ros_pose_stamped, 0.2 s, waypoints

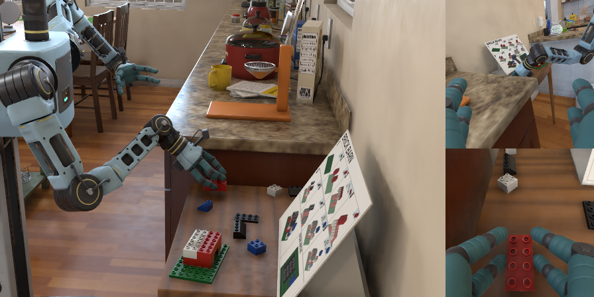R 533 -44 55, 76 -7 -64, -9 -100 0, 24, tips 18 -20 131, 19 20 131, -19 22 132, -19 -23 132. L 283 340 241, 42 -91 -7, -89 -40 -21, 112, tips 19 66 131, 19 -66 131, -19 -66 131, -19 66 131. Base. Camera 432 -1496 682, 7 94 -35, 100 -7 3
right_pose: {position: {x: 0.5332, y: -0.0437, z: 0.0549}, orientation: {x: 0.905, y: -0.041, z: 0.423, w: 0.020}}
right_gripper: {position: 0.0240}
right_thumb: {thumb_x: 0.0185, thumb_y: -0.0204, thumb_z: 0.1310}
right_index: {index_x: 0.0186, index_y: 0.0198, index_z: 0.1306}
right_middle: {middle_x: -0.0186, middle_y: 0.0225, middle_z: 0.1317}
right_ring: {ring_x: -0.0186, ring_y: -0.0225, ring_z: 0.1318}
left_pose: {position: {x: 0.2833, y: 0.3400, z: 0.2415}, orientation: {x: 0.572, y: -0.456, z: 0.610, w: 0.305}}
left_gripper: {position: 0.1117}
left_thumb: {thumb_x: 0.0186, thumb_y: 0.0661, thumb_z: 0.1310}
left_index: {index_x: 0.0186, index_y: -0.0661, index_z: 0.1310}
left_middle: {middle_x: -0.0186, middle_y: -0.0661, middle_z: 0.1310}
left_ring: {ring_x: -0.0186, ring_y: 0.0661, ring_z: 0.1310}
base: {forward: 0.0000, left: 0.0000, turn_left: 0.000}

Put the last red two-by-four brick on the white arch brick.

right_pose: {position: {x: 0.5333, y: -0.0437, z: 0.0604}, orientation: {x: 0.905, y: -0.042, z: 0.423, w: 0.021}}
right_gripper: {position: 0.0242}
right_thumb: {thumb_x: 0.0185, thumb_y: -0.0204, thumb_z: 0.1314}
right_index: {index_x: 0.0186, index_y: 0.0202, index_z: 0.1307}
right_middle: {middle_x: -0.0186, middle_y: 0.0180, middle_z: 0.1310}
right_ring: {ring_x: -0.0186, ring_y: -0.0194, ring_z: 0.1313}
left_pose: {position: {x: 0.2833, y: 0.3401, z: 0.2414}, orientation: {x: 0.572, y: -0.456, z: 0.610, w: 0.305}}
base: {forward: 0.0000, left: 0.0001, turn_left: 0.000}
